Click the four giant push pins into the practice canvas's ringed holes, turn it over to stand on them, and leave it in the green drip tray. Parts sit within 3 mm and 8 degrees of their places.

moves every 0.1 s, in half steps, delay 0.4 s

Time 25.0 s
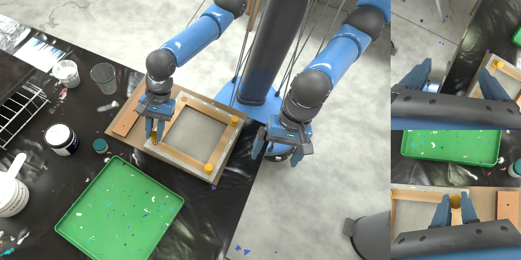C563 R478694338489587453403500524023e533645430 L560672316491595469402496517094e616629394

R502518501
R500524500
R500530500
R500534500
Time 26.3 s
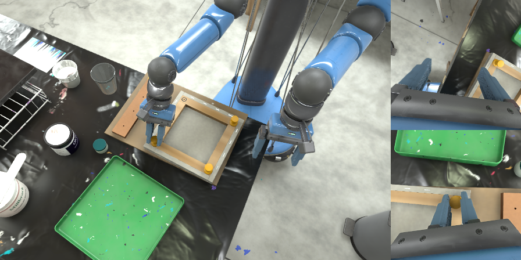C563 R478699338488586451403500524023e532644430 L560672316490594469402496517094e616629394

hold
hold
hold
hold
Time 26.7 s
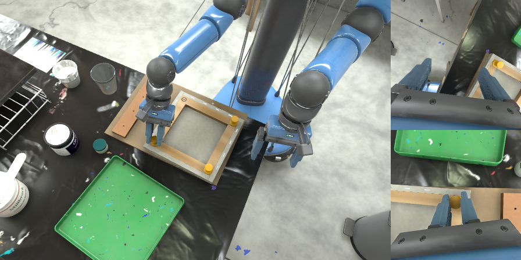C563 R478699338488587452403500524023e533645430 L560672315491595469402496517094e616629394

R497486501
R498470504
R500452513
R499442529502498501500
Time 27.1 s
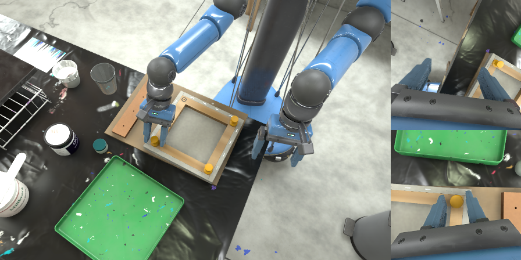C563 R478699338489587452403500524040e533645430 L560672316491595469402496517094e616629394

R494462557502494501500
R491492585503490499500
R491504598503490499500
R489504597503490499500
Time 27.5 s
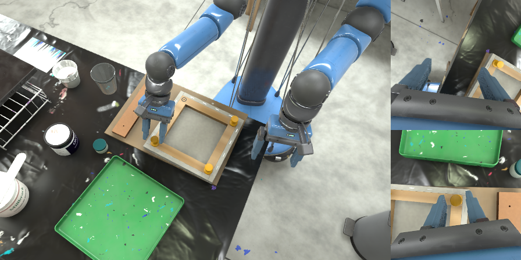C563 R478693339489587452403500524040e533645431 L560672316491595469402496517094e616629394

R489506597503490499500
R489506597503490499500
R491506598503490499500
R491506598502490501500
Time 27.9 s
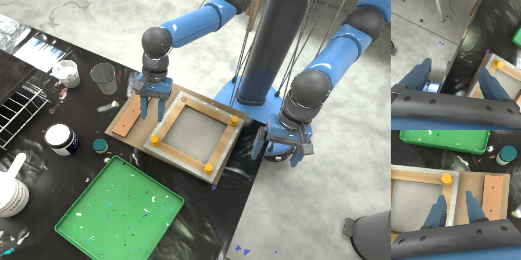C563 R476688356491588453402500518040e538646439 L560672316491595469402496517094e616629394

R489504593504490502500
R492504583504492500500
R494504562503494499500
R494504538
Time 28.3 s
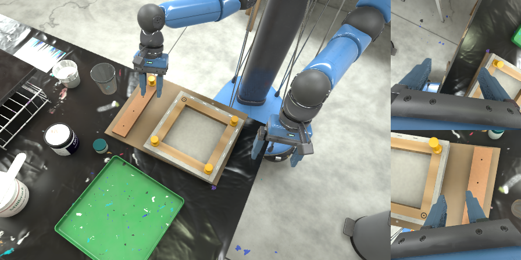C563 R473689378496589454400500510040e545646445 L560672316491595469402496517094e616629394

R497502519
hold
hold
hold
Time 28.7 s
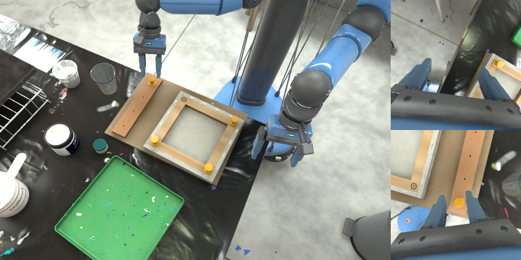C563 R472690396498589455400500504040e549646445 L560672316491595469402496517094e616629394

R499510497
R498522495
R499532493
R499540493
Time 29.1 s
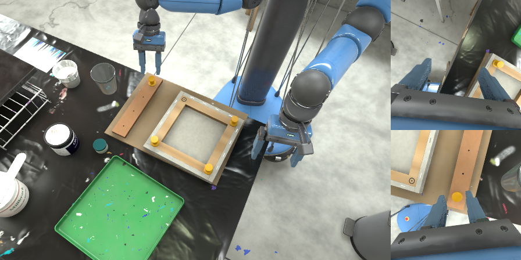C563 R471690398498589455400500503040e549646445 L560672316491595469402496517094e616629394

R501536494
R500524496
R501512498
hold
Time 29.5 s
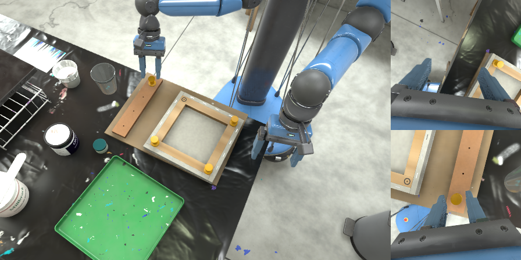C563 R471696397498589455400500503040e549646445 L560672316491595469402496517094e616629394

hold
R500498500500500500461
hold
hold
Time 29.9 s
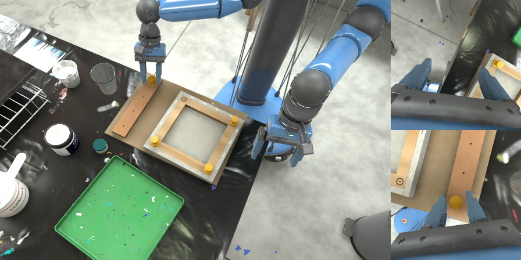C563 R471701396498589455400500503040e549646445 L560672316491595469402496517094e616629394

R500500500
hold
hold
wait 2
R500488500
